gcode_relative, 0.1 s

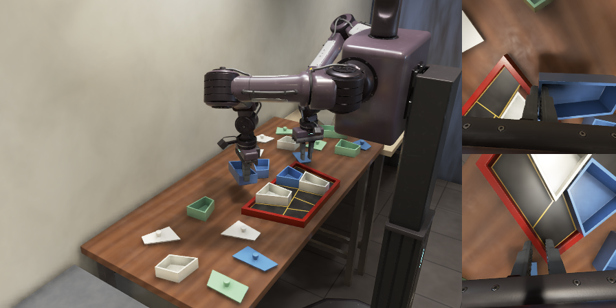R 329 -176 930, -1 0 -100, 64 77 0, 20. L 421 117 951, 0 1 -100, 76 -65 0, 3. Base. Camera -284 1243 1739, 50 -73 -46, -83 -56 -1

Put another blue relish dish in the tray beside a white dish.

T1 G91 G1 X20.9 Y-19.6 Z-0.3 A0.1 B0.1 C-6.3 S19.7
T2 G91 G1 X-17.3 Y0.8 Z-0.1 A-0.2 B0.1 C5.3 S0.0
